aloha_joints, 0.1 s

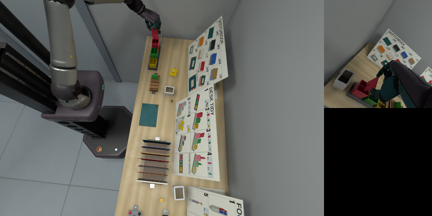R joints -71 40 -13 78 -39 52 91, 435 479 191, 8 -1 -100, 99 -10 8, 21, tips 14 22 124, 15 71 125, 7 45 64, -10 43 57, -22 42 52. Torso joints 671. Base. Camera 481 -316 881, 1 36 -93, 100 1 1
[-1.236, 0.706, -0.219, 1.365, -0.688, 0.903, 1.580, 0.22, 0.014, 0.022, 0.124, 0.015, 0.071, 0.125, 0.007, 0.045, 0.064, -0.010, 0.043, 0.057, -0.022, 0.042, 0.052, 0.671, 0.000, 0.000, 0.000]

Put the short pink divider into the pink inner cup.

[-1.243, 0.710, -0.227, 1.381, -0.698, 0.881, 1.602, 0.07, 0.015, 0.033, 0.122, 0.016, 0.060, 0.123, 0.007, 0.045, 0.063, -0.010, 0.044, 0.056, -0.022, 0.042, 0.051, 0.671, 0.000, 0.000, 0.000]
